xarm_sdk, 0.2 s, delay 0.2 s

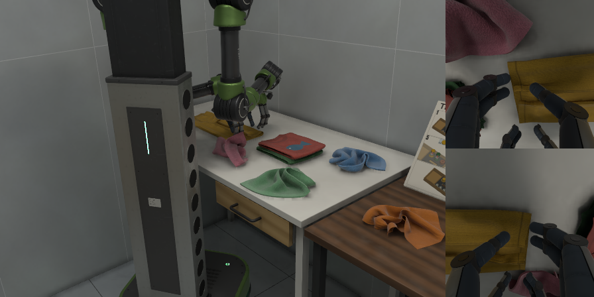R 389 -215 832, -14 1 -99, -46 -88 5, 29, tips 0 -23 145, 12 23 146, -12 23 147. L 293 -149 831, 5 -13 -99, 74 67 -5, 28, tips 0 23 146, 12 -22 147, -12 -22 146. Base. Camera -1365 -681 1479, 87 31 -38, 32 -95 -5
right.set_servo_cartesian([389.0, -215.2, 832.0, 177.0, 7.4, -28.0])
right.set_gripper_position(193)
right.move_thumb(0.0, -23.1, 145.1)
right.move_index(11.5, 22.6, 146.3)
right.move_middle(-11.5, 22.7, 147.0)
left.set_servo_cartesian([292.6, -148.8, 830.9, -177.3, 7.3, 132.9])
left.set_gripper_position(191)
left.move_thumb(0.0, 23.3, 145.5)
left.move_index(11.5, -22.2, 147.0)
left.move_middle(-11.5, -22.1, 146.4)
base.move(0.0, 0.0, 0.0)

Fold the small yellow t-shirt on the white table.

right.set_servo_cartesian([389.1, -214.6, 819.2, 177.0, 7.4, -28.0])
right.set_gripper_position(195)
right.move_thumb(0.0, -23.4, 145.1)
right.move_index(11.5, 22.4, 146.8)
right.move_middle(-11.5, 22.6, 147.1)
left.set_servo_cartesian([290.6, -147.2, 818.3, -177.3, 7.4, 132.9])
left.move_thumb(0.0, 24.0, 145.2)
left.move_index(11.5, -21.8, 147.0)
left.move_middle(-11.5, -22.3, 146.4)
base.move(0.0, -0.1, 0.0)
